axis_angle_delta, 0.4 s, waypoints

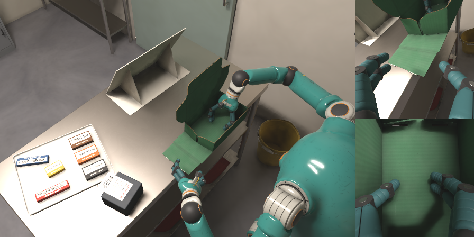R 497 0 24, 1 47 -88, 100 3 3, 55, tips 0 -36 145, 12 36 146, -12 36 146. L 433 284 54, 63 -67 -40, -77 -46 -44, 90, tips 0 54 145, 12 -53 147, -12 -53 147. Base. Camera 63 755 1158, 41 -45 -79, -74 -67 0

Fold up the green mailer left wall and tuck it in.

right position: 0.1 -0.1 -1.4; rotation: -0.19 0.98 -0.03 2.3; gripper: 6.2; thumb: 0.0 -0.1 0.0; index: 0.0 0.0 0.0; middle: 0.0 1.2 0.2
left position: 0.2 0.1 -0.7; rotation: 0.42 -0.82 0.39 1.9; gripper: 9.0; thumb: 0.0 0.0 0.0; index: 0.0 0.0 -0.1; middle: 0.0 0.0 0.0
base: 0.0 0.0 0.0
